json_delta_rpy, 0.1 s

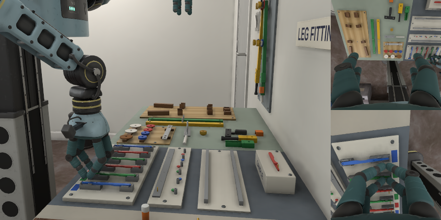R 263 -329 30, 0 0 -100, -99 11 0, 0, tips 19 -7 130, 19 7 130, -19 8 130, -19 -8 130. L 434 125 404, 0 0 -100, 0 -100 0, 112, tips 19 66 131, 19 -66 131, -19 -66 131, -19 66 131. Base. Camera 515 -957 316, -13 97 -23, 99 13 -1

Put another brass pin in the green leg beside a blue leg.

{"right": {"position": {"x": -0.4, "y": -0.4, "z": -0.1}, "rotation": {"roll": 0.0, "pitch": 0.0, "yaw": 0.4}}}
